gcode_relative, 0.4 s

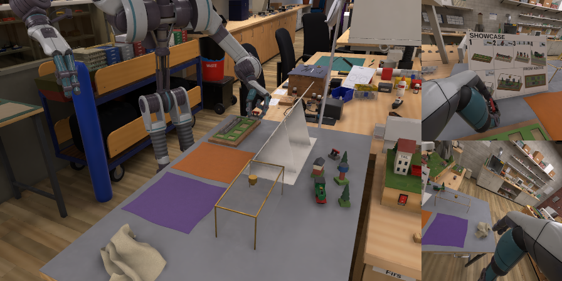R 545 -630 1254, 0 0 -100, 100 0 0, 119, tips 21 -14 152, 30 130 154, 6 130 155. L 524 163 950, 26 -51 -82, -89 -45 0, 19, tips 22 -31 153, 23 -85 155, 9 -56 79. Base. Camera 1547 -831 1506, -73 52 -44, 59 80 -3

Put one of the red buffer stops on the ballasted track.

T2 G91 G1 X-21.5 Y-73.0 Z-7.9 A0.2 B0.0 C-1.1 S4.0
